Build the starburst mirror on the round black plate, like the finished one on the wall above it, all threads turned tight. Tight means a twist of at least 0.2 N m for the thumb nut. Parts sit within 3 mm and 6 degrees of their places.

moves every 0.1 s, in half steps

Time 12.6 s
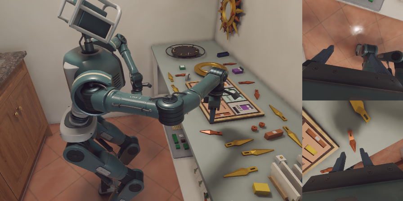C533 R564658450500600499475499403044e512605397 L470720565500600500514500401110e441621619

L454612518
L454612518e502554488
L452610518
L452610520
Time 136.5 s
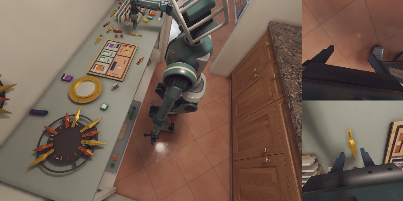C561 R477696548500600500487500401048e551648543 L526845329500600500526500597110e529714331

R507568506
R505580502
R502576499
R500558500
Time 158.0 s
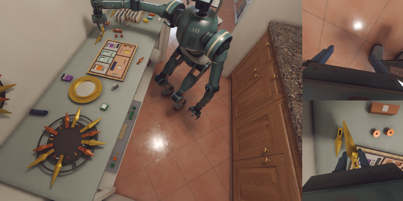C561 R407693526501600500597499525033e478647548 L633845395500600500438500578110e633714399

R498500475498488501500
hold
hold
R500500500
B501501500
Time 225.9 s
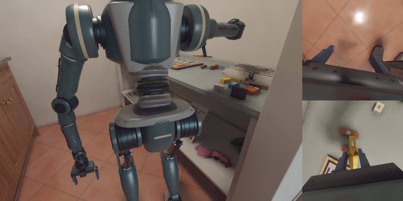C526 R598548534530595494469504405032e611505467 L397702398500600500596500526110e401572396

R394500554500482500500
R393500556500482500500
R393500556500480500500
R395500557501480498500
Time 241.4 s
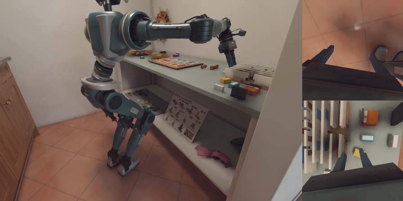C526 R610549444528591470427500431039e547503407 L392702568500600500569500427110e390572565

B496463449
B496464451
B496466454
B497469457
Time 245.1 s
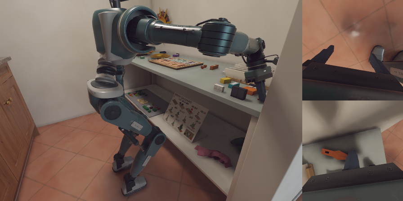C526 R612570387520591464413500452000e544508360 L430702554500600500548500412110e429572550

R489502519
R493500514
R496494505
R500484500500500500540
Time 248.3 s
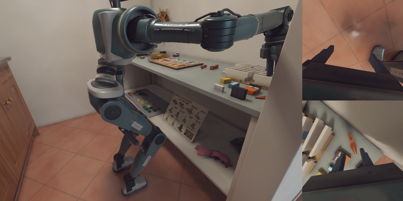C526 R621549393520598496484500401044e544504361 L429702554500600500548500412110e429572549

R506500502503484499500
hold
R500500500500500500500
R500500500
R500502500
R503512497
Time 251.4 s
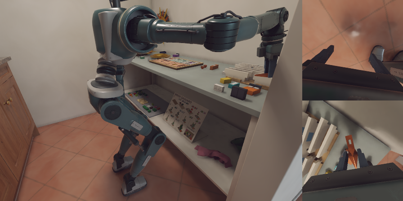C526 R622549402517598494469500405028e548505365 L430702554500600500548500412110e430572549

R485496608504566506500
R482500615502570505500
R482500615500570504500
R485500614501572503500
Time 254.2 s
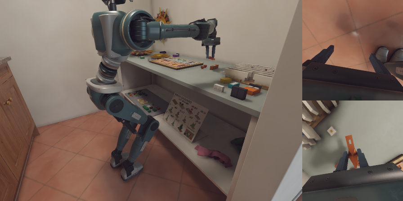C526 R600549516502598479400500490028e563503460 L404702572500600500562500422110e406572567

B505538537
B506539538
B506540539
B506540539
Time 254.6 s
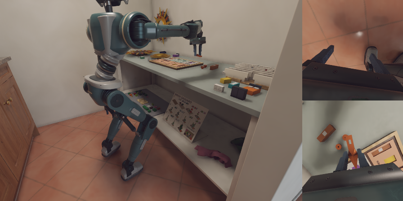C526 R587549548504598479402500479028e557503488 L385702582500600500571500429110e389572577

B505540539
B505540539
B506539538
B506538537
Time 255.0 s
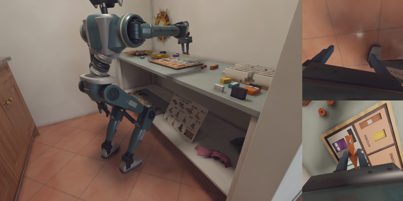C526 R570549578507598480405500468028e547503515 L366702589500600500578500438110e370572584

B505536535
B505534534
B505532531
B505529528
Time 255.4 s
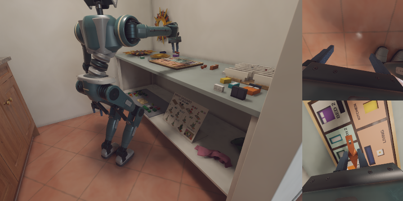C526 R553549603509598481409500459028e535503538 L349702594500600500584500445110e352572589

B504526525
B503523523
B503520520
B503516516
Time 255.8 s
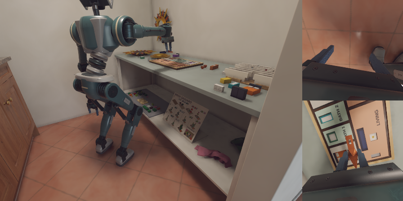C526 R541549618510598481412500453028e526503553 L337702596500600500587500451110e340572592

B502512512
B501509508
B501505504
B503503504
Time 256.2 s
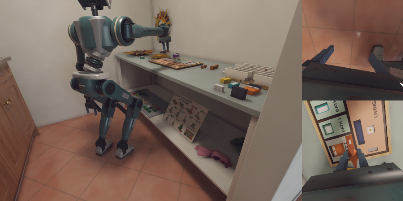C526 R536549623510598481412500452028e523503559 L333702596500600500588500453110e335572593

B508505509
B516511519
B525517530
B533524540
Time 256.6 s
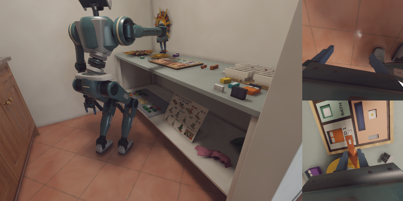C526 R529549640511598482416500446028e520503572 L328701601500600500591500458110e332572596

B540529548
B545533554
B549536560
B552539564
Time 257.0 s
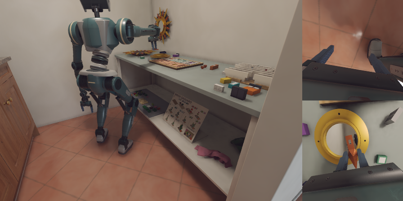C526 R506549683514598484426500433028e509503612 L314701611500600500596500474110e319572607

B554541566
B554541565
B552539564
B549537561
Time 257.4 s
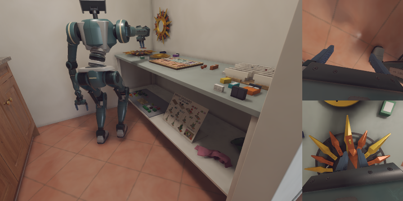C526 R470549727517598487440500420028e486503658 L295702621500600500600500492110e301572617

R501498498502500501500 B546534556
B541530549
B534525542
B527519533
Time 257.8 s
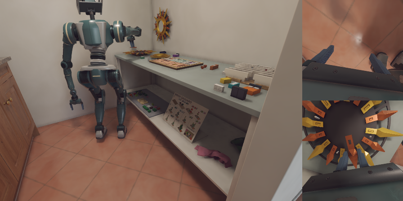C526 R439549754518598490451500413028e463503690 L280702625500600500600500506110e285572622

B519513523
B510507512
hold
hold
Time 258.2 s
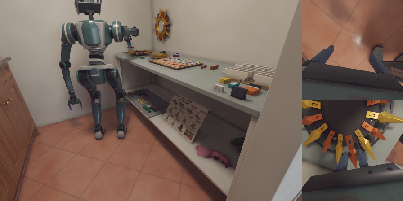C526 R431549760518598491454500411028e455503699 L277702625500600500600500509110e280572623

hold
hold
hold
hold
R504508501
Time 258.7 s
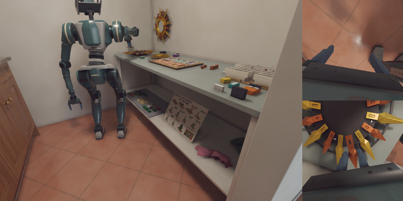C526 R431549760518598491454500411028e456503699 L277702625500600500600500509110e281572623

R508520501501500498500
R508542501
R506556500
R504552500
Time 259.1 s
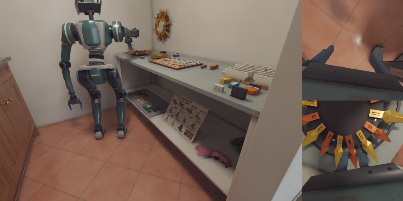C526 R433556760519598491454501411028e456507698 L277702625500600500600500509110e281572623

R502534501
R500516500
hold
hold
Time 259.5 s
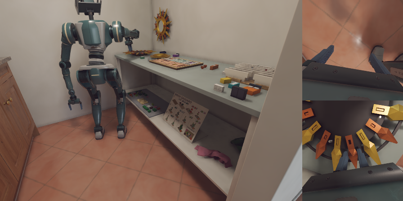C526 R433561760519598491454501411028e456509698 L277702625500600500600500509110e281572623

hold
hold
hold
R500498500
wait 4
R500502500499502497500
R500508500
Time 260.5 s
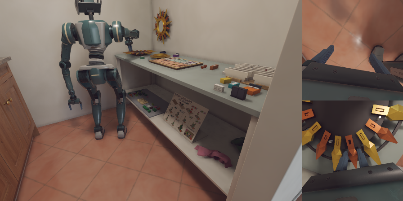C526 R433561760520598490453501412028e456509698 L277702625500600500600500509110e281572623

R500512500
R503512499
R500510500500500500510
hold
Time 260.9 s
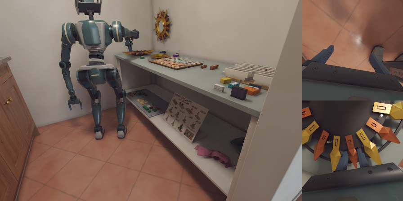C526 R433563760520597490453501412033e456510698 L277702625500600500600500509110e281572623

R500502500
hold
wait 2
R500486500
R501468498
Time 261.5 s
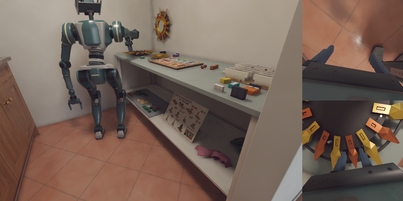C526 R433562760520597490453501412038e456510698 L277702625500600500600500509110e281572623

R503446499
R508436495500498500490
R526446482501498503500
R551470466500496504500
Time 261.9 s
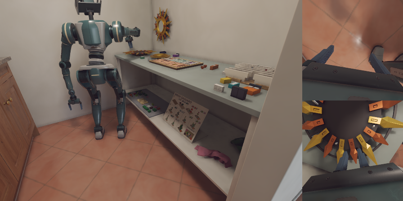C526 R437550757519598491454501411028e459505697 L277702625500600500600500509110e281572623

R578490450500496504500
R593498439502494507500
R601500431502494507500
R603500430502494507500
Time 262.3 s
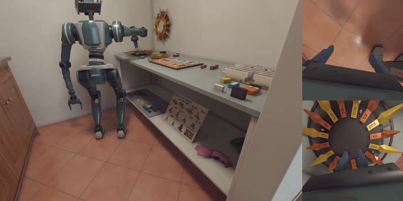C526 R456550744515599494458501409028e479505684 L277702625500600500600500509110e281572623

R603500432500494506500
R603500432502494507500
R603502432502494507500
R603502432502494507500
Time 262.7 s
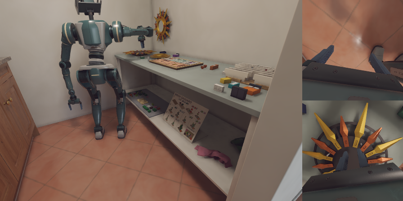C526 R478550729510599496462500407028e495505664 L277702625500600500600500509110e281572623

R603500432500494506500
R603500432502494507500
R603500432502494507500
R603500432502494505500
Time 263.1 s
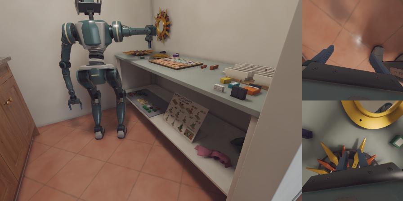C526 R499550715506600497467499406028e503502644 L277702625500600500600500509110e281572623

R604500434502494505500
R604500432502492505500
R600500433502494505500
R592500438502494505500
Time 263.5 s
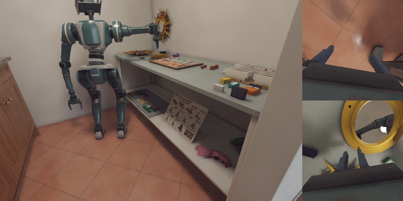C526 R520550700501600500471500404028e505499629 L277702625500600500600500509110e281572623

R571500454
R545500470501496503500
R522500487e501506492
hold
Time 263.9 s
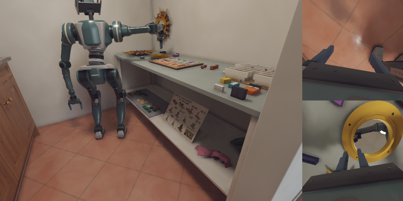C526 R528550695499600501473501404028e505498624 L277702625500600500600500509110e281572623

hold
hold
R500500500 B500499498
B499498495
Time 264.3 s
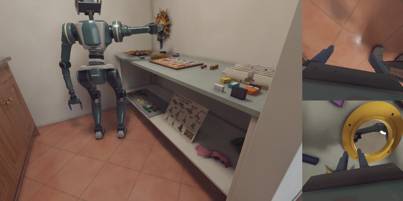C526 R529550694500600500473500404028e505498624 L277702626500600500600500509110e281572624

B499497494
hold
hold
hold
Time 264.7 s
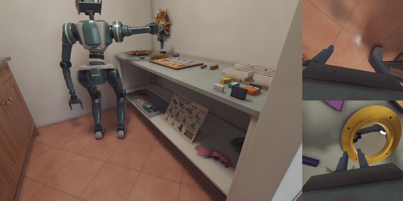C526 R530550693500600500472500404028e506498622 L278702626500600500600500508110e282572624

R498500499
hold
hold
R499508502
R498518506
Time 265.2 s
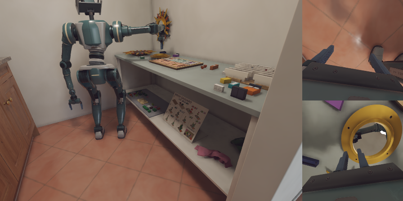C526 R530551693500600500472500404028e506498622 L278702626500600500600500508110e282572624

R497536507498500499500
R497550507
R497558503
R500556500
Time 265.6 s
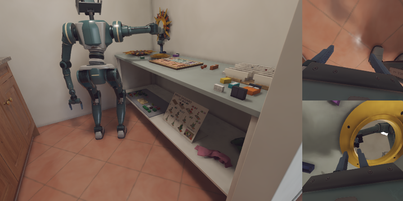C526 R529561694500600499472499404028e506499624 L278702626500600500600500508110e282572624

R500542500
R500526500
R500512500
hold
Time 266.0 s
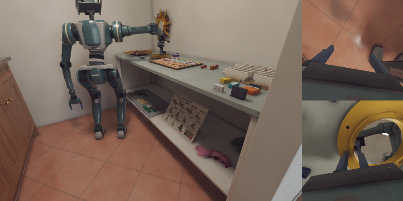C526 R530566694500600500472500404029e506499624 L278702626500600500600500508110e282571624

hold
R500500500500500500471
hold
hold
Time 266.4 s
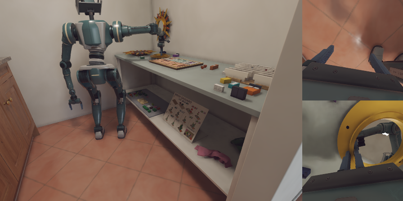C526 R530566694500600499472499404013e506499624 L278702626500600500600500508110e282572624

hold
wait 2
R500490500
R500478500
R500454500
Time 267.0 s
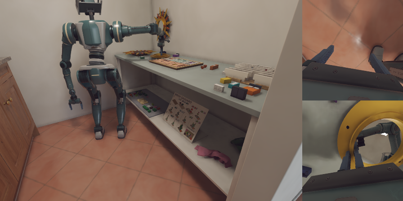C526 R530564694500600500472501404013e506498624 L278702626500600500600500508110e282572624

R498434499
R497424503497502501500
R493430506497506501500
R482448515498516499500
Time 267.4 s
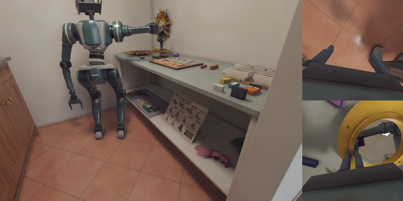C526 R529550695500600500470500404013e506498624 L278701626500600500600500508110e282572624

R471468526498526499500
R462484533499532502500
R459494536499536502500
R456496537497538501500
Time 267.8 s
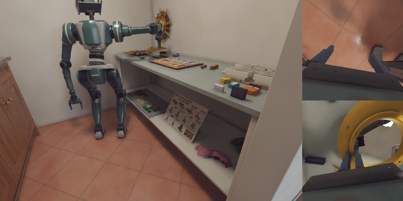C526 R522547701500600501450501414013e506499628 L278701626500600500600500508110e282572624

R454496538497538501500
R456498537497536501500
R457498535499536502500
R456496537499538502500
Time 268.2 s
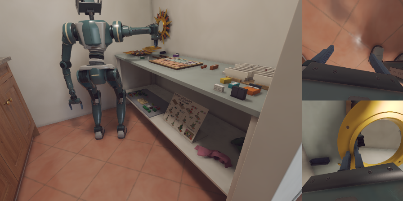C526 R513547709501600500428501431013e505500635 L278701626500600500600500508110e282572624

R456496537499538502500
R456496537497538501500
R456498537499538502500
R456496537499538504500
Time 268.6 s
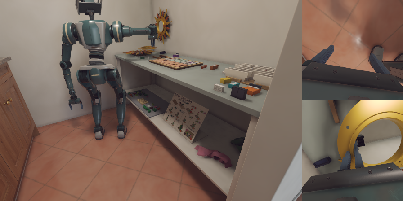C526 R504547717501600500411501454013e504502643 L278702626500600500600500508110e282572624

R456496537499536504500
R456496537499536504500e489502541
R456496537499536502500e487498540
R458496538499538502500
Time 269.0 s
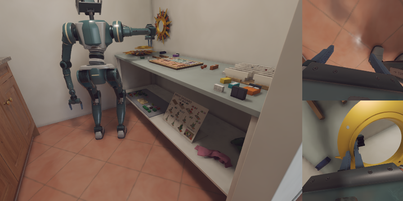C526 R495546725500600500402500480013e501503652 L278701626500600500600500508110e282572624

R456498537499538502500
R456496537499538504500
R456496537500536504500
R459496536501536503500
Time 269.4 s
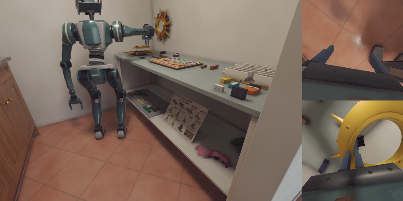C526 R487547733500600499400500508013e498504661 L278702626500600500600500508110e282572624

R460496532499534502500
R469496525499526502500
R479496516501516503500
R491496507
